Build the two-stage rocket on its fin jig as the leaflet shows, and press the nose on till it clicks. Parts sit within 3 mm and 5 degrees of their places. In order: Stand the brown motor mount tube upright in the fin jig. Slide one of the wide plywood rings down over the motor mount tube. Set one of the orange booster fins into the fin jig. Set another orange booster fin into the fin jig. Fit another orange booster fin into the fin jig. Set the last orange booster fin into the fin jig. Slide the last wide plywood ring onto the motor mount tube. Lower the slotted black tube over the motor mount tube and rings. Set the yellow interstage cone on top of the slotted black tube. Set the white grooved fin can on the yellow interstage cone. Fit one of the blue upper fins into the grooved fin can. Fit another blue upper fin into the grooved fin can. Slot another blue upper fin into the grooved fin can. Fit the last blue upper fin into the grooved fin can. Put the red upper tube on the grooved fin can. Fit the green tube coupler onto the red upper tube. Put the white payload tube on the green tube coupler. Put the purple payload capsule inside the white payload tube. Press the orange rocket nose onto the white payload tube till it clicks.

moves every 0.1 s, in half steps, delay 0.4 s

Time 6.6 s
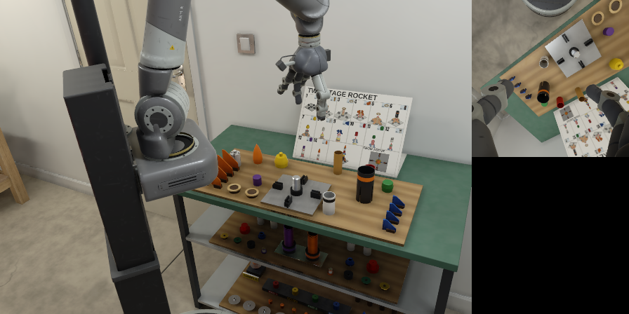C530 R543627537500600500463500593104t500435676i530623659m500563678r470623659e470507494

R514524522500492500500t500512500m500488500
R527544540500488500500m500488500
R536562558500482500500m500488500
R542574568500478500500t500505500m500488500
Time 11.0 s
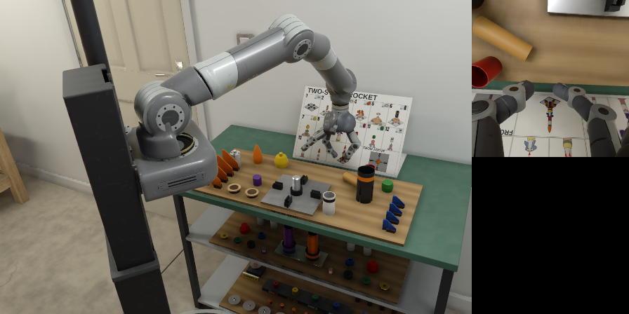C530 R579704596500600501413500550024t500465676i530625657m500512678r470625657e530577533

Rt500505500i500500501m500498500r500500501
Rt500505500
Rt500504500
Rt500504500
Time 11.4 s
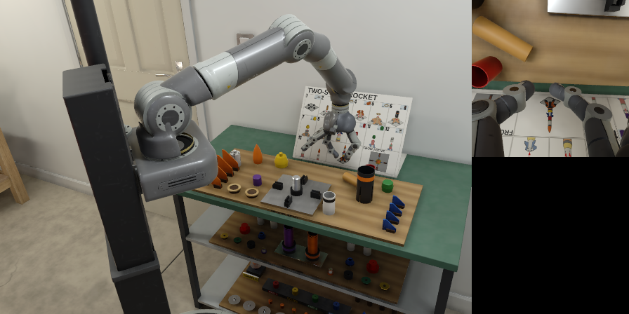C530 R579704596500600501413500550017t500467676i530624657m500507677r470624657e530577533

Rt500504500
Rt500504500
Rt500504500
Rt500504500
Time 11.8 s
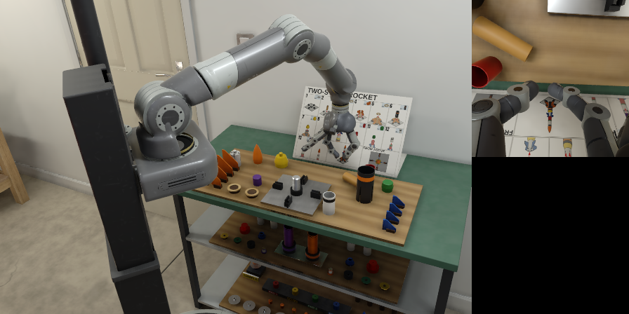C530 R579704596500600501413500550011t500472675i530623658m500507678r470623658e530577533

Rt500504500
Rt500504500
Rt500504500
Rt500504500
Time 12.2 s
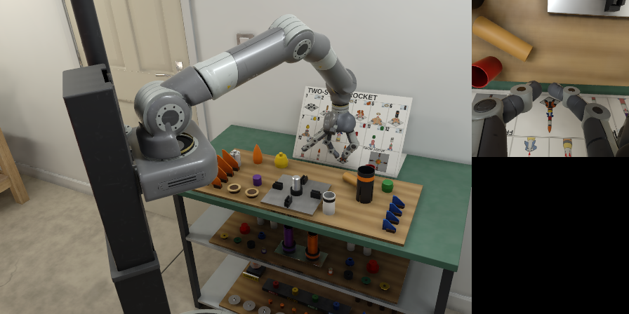C530 R579704596500600501413500550006t500477675i530623658m500507678r470623658e530577533

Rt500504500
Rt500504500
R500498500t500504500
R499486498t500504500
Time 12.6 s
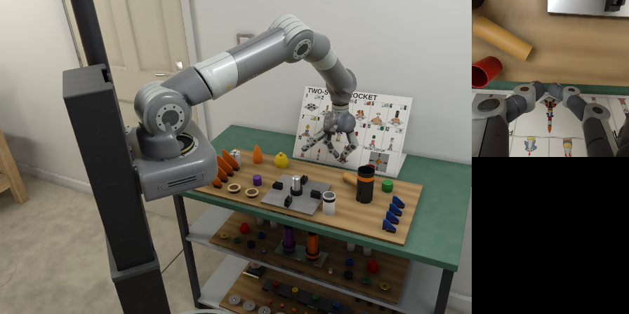C530 R579704596500600501413500550002t500481675i530623658m500507678r470623658e530577533

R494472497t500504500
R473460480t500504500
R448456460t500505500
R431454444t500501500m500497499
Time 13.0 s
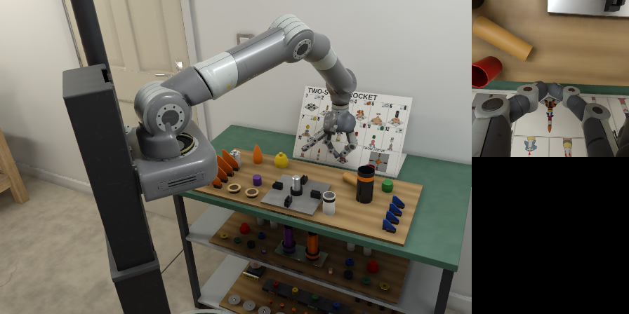C530 R579703596500600501413500549000t500485676i530623658m500507678r470623658e530576533

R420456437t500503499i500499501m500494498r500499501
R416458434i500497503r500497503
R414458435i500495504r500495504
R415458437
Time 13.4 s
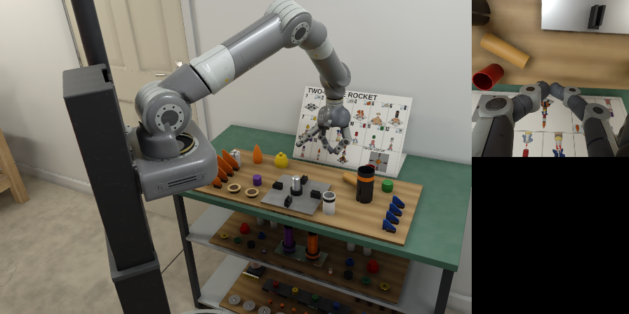C530 R569694589501600501413500549000t500488676i530623658m500508679r470623658e526560527

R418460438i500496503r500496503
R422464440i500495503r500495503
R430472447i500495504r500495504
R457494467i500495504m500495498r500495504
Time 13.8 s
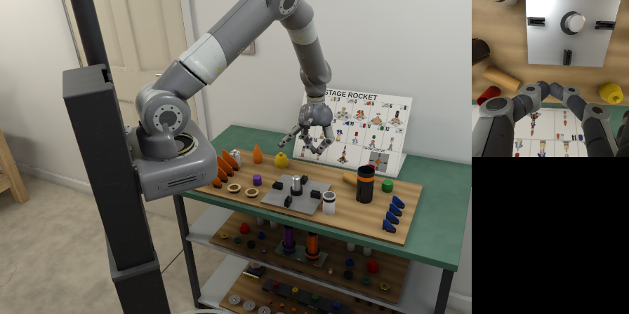C530 R550685575501600501413500549000t500487676i530619662m500507679r470619662e517541518

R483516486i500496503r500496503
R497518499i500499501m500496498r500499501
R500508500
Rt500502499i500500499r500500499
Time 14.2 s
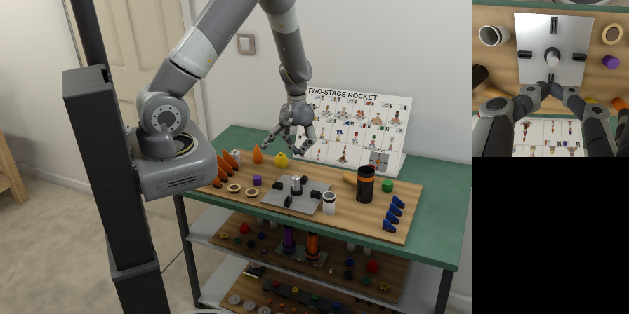C530 R536679564501600501413500550000t500487676i530614666m500507679r470614666e509530512

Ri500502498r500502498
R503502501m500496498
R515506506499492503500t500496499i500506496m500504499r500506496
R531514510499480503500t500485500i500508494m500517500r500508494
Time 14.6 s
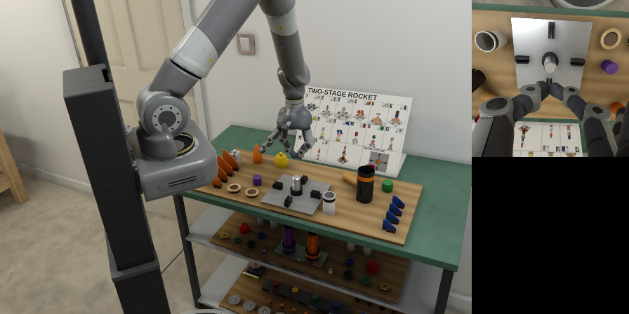C530 R535682564500600501413500550000t500488676i530613667m500507678r470613667e510531513

R559528520501466502500t500478500i500509492m500525500r500509492
R580540529502452504500t500481500i500507494m500522500r500507494
R594546535502442504500m500513500
R602548535502436504500m500505500
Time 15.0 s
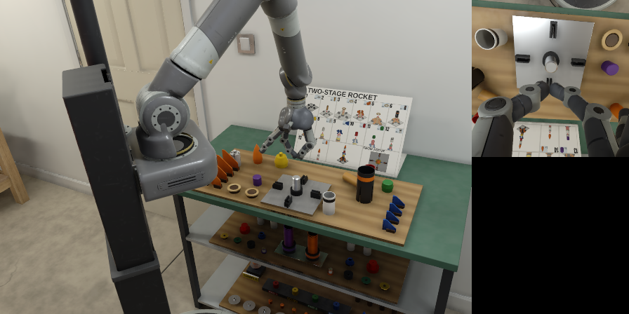C530 R539683565499600500410499543005t500484676i530618663m500512678r470618663e513534513

R603550534500436504500
R603550537500436504500
R597548536501440502500
R586542532500446500500
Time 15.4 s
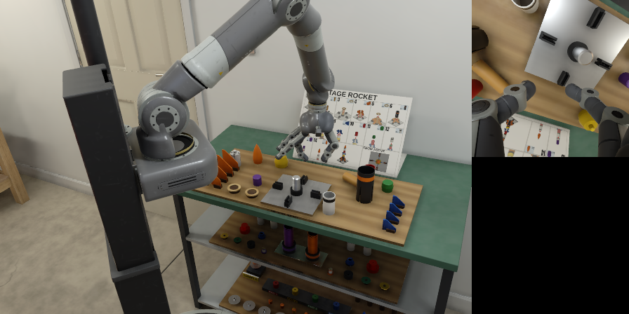C530 R558693572495600500400495502044t500466676i530625657m500533678r470625657e528553512

R556526524500462500500e512568521
R527512512501482497500e511540503
R508510507499488498500t500501500e514540479
R508508507500490500500e523566455
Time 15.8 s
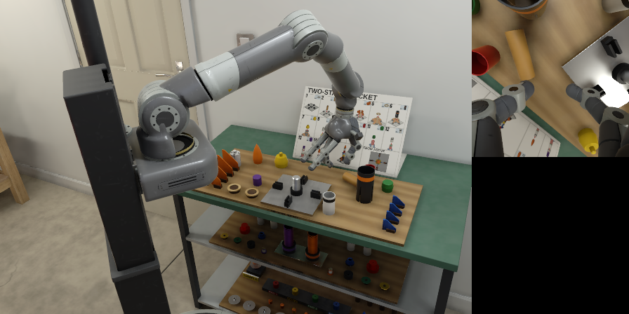C530 R579703579492600496410491458045t500465676i530625657m500533678r470625657e536577518

R515502503502496499500e521560452
R513498499e509526475
Re501504493
hold
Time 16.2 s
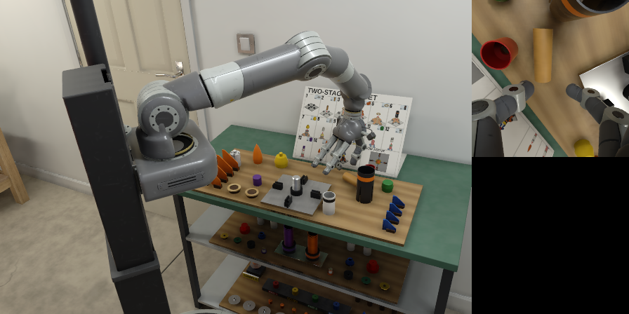C530 R583706581492600495416490447044t500465676i530625657m500533678r470625657e540589514

R500500500
R500506500497502499500
R497520504494506497500
R497532506492506498500
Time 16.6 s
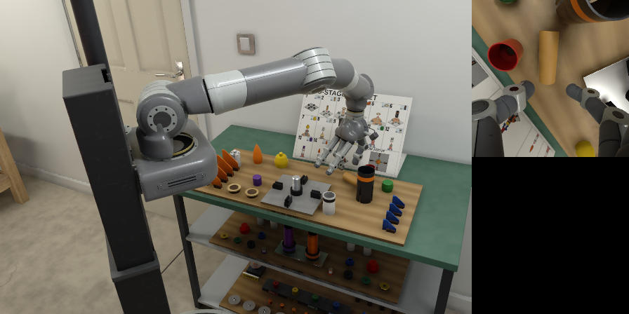C530 R585706581492600496415491447044t500465676i530625657m500533678r470625657e541592511

R498536505493504499500
R501534502
R500532500499502498500
R499532498
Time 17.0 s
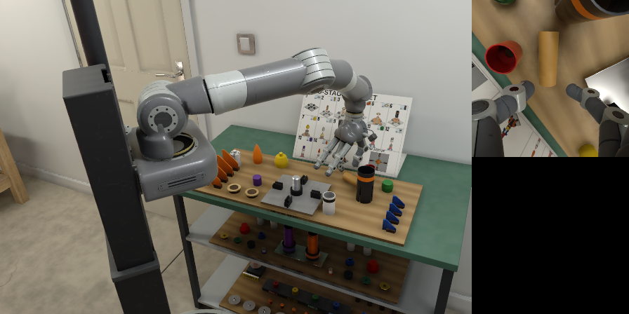C530 R585709581493600493414491450044t500465676i530625657m500533678r470625657e541593513

R500526500m500499500
R498518501t500505500m500495500
hold
Rt500505500m500495500
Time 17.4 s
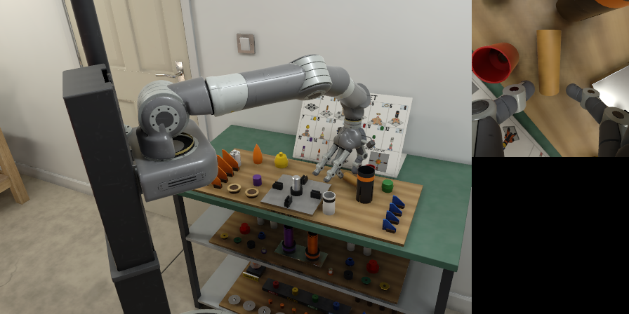C530 R585716582493599490413490452044t500465676i530625657m500533678r470625657e540599517

Rt500505500m500495500
Rt500505500m500495500
Rt500505500m500495500
Rt500501500m500499500
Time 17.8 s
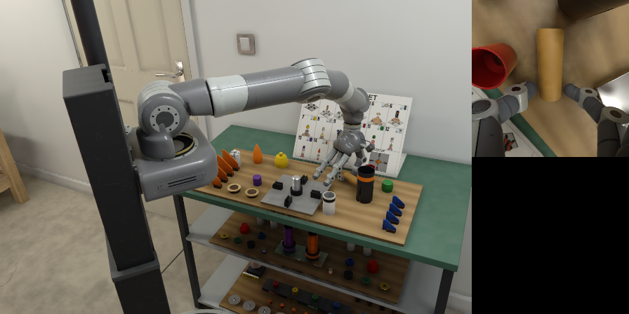C530 R585720582494599490413490452035t500470676i530625657m500528678r470625657e540602518

Rt500507498i500496503m500488496r500496503
Rt500514495i500493506m500477491r500493506
Rt500518493i500493506m500471488r500493506
R500490500t500518493i500492506m500473489r500492506
